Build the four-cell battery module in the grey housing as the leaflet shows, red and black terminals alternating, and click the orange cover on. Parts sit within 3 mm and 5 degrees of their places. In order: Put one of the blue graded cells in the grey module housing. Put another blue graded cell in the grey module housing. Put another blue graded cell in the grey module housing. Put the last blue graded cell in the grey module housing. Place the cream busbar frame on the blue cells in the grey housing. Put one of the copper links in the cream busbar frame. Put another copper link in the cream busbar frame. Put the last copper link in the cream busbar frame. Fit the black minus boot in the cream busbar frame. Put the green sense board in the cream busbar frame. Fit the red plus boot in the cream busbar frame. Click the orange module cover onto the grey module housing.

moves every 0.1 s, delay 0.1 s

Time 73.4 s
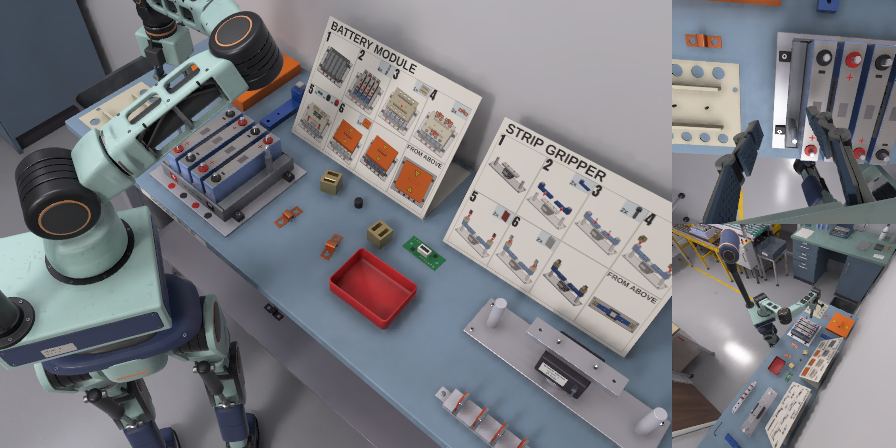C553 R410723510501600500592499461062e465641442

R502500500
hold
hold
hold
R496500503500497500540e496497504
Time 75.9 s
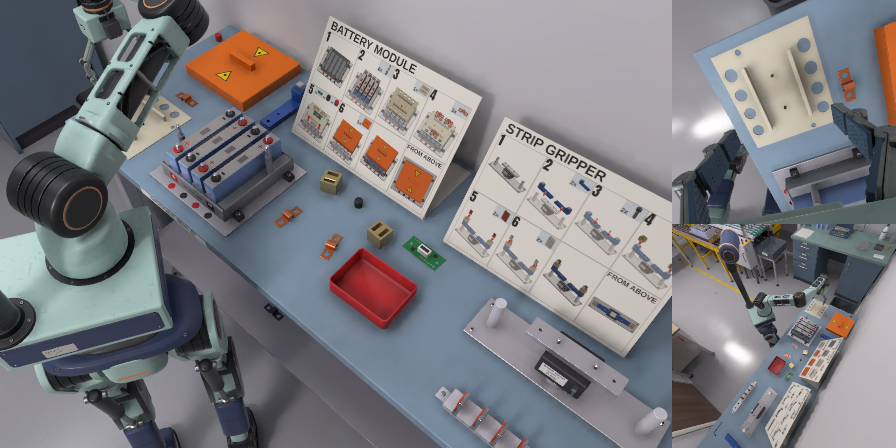C553 R369728537500600499573501568118e429645475

R496534503e492506505
R500525501e498507503
R501517500e501507502
R500509500e500503501
hold
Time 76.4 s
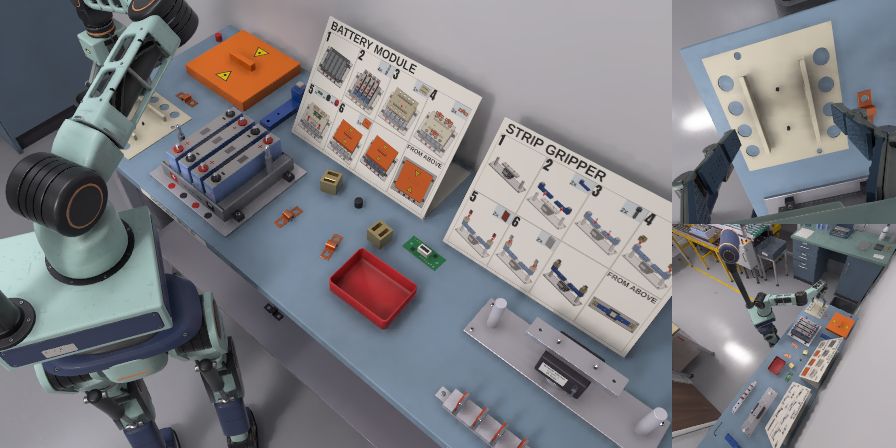C553 R366744539500600500567500574118e424649478

hold
hold
R500509500
R500519499e497504502
R500526499e493502503
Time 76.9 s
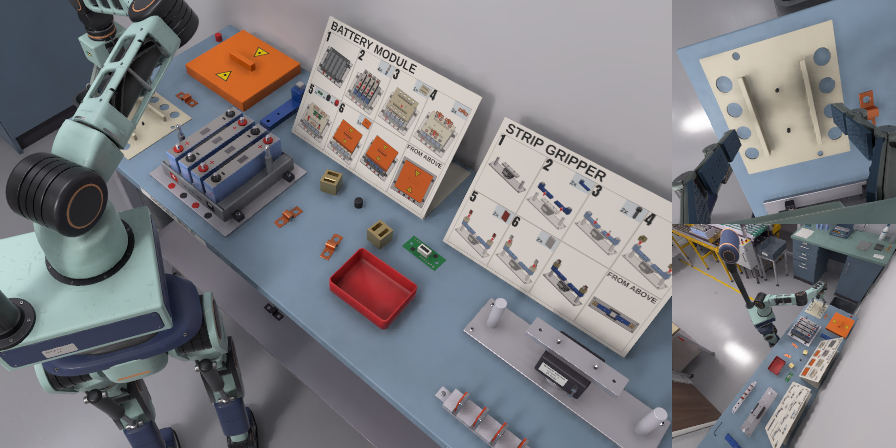C553 R366746539500600500567500574118e424650479

R501527499
R501523499
R500517499
R500508500
R500503500
